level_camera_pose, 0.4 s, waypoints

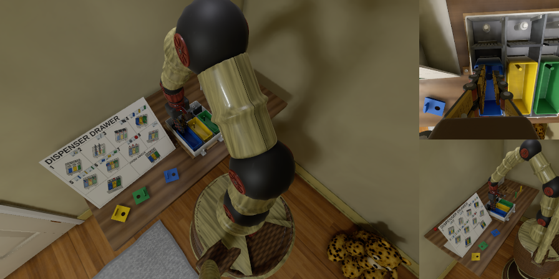R -130 768 499, 1 100 -2, 75 0 66, 13. Base. Camera 857, 0 87 49, 100 0 0
R467692375501600498575500566013 B500500500

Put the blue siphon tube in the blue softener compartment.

R467693375501600498575500566025
